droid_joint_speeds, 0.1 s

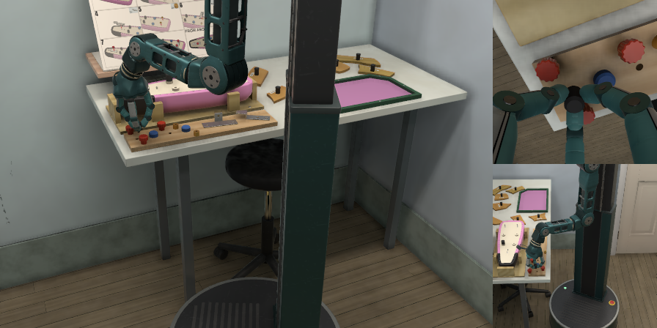R joints 37 -5 104 6 -63 164, 340 -197 857, -8 -3 -100, -91 40 6, 14, tips 0 -16 151, 13 7 152, -13 8 152. Torso joints 795. Base. Camera 8 1238 1549, 2 -87 -49, -100 -2 1

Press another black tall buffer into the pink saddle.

[0.65, 0.21, 0.13, 0.38, -0.45, -0.61, 1.00, 0.000, 0.000, 0.000, 0.000, 0.000, 0.000, 0.000, 0.000, 0.000, 0.000, 0.000, 0.000, 0.00]
